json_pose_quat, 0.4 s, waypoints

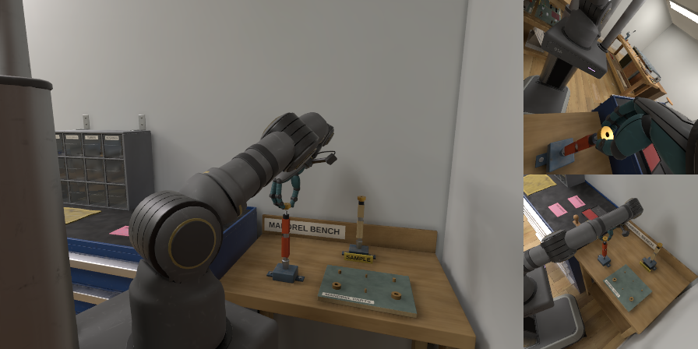R 503 81 991, 0 -1 -100, -82 57 0, 16, tips 13 23 104, 20 52 105, 5 53 105. Base. Camera -221 -335 1217, 81 56 -17, 56 -83 0
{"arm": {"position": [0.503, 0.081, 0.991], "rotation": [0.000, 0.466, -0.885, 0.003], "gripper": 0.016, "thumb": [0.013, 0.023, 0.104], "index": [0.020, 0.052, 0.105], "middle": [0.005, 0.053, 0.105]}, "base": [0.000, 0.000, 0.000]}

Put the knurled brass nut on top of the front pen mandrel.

{"arm": {"position": [0.503, 0.080, 0.979], "rotation": [0.000, 0.465, -0.885, 0.003], "gripper": 0.002, "thumb": [0.014, 0.038, 0.100], "index": [0.019, 0.045, 0.103], "middle": [0.005, 0.046, 0.103]}}
